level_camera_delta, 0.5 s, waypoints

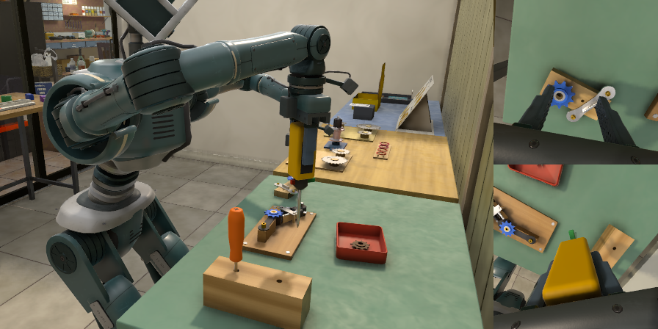R 112 243 795, 0 100 1, 36 1 -93, 42. L 174 441 1277, 0 100 -1, -30 -1 -95, 57. Base. Camera 516, 1 32 95, 100 -2 0

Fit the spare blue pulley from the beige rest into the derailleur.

R500499500500500500490 L492499525500499500500 B500500500
